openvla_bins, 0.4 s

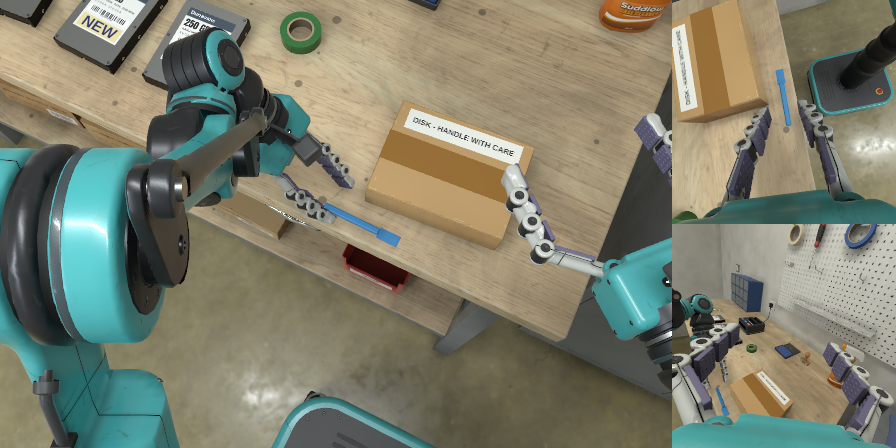R 206 -67 573, -35 -87 35, 93 -34 9, 116. L -7 -39 872, 50 48 72, -45 86 -26, 42. Camera 886, -1 -30 -96

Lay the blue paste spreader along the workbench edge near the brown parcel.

128 128 128 128 128 128 255 103 106 96 127 128 128 238
